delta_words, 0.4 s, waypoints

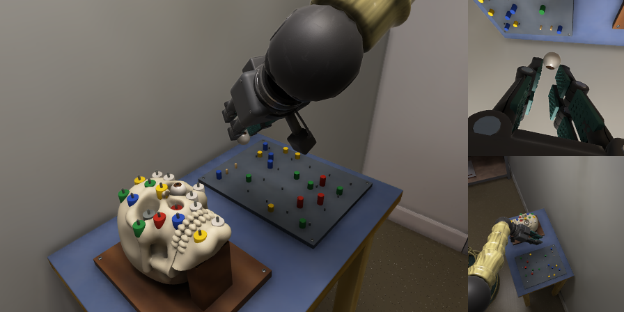R 1 242 481, -31 64 70, -92 0 -40, 21. Camera 414, -3 54 84, 100 5 0

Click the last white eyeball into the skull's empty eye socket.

R left 87 up 55 near 105 cw 20 close 4
